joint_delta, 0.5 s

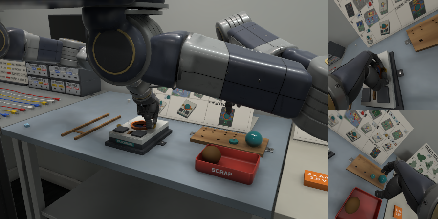R joints 77 81 -79 117 64 -74 38, 458 -294 152, 0 0 -100, 100 0 0, 63, tips 15 8 124, 24 85 125, 7 86 126, -10 40 66, -21 40 59. L joints 0 77 -96 97 42 -101 114, 425 -48 49, 0 -1 -100, -96 -29 0, 6, tips 18 -32 106, 19 -60 108, 6 -45 63, -10 -43 56, -22 -42 51. Torso joints 519. Base. Camera -270 -466 382, 83 45 -32, 48 -88 0

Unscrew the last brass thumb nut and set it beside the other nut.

R499502502501501498501500t500500500i500500500m500501500r500500500l500500499 L429514511410587411668494t501495497i501505497m500500500r500500500l501500500 T499 B500500500
